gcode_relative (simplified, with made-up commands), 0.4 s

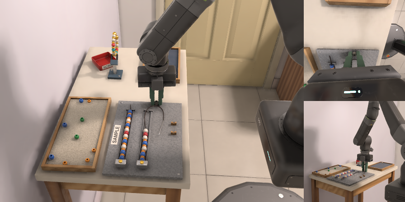R 482 -138 16, 0 0 -100, -99 -11 0, 13. Base. Camera 443 575 637, 6 -75 -66, -100 -7 0

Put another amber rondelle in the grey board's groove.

G91 G1 X0.0 Y0.0 Z0.0 A0.0 B0.0 C0.0 S27.6
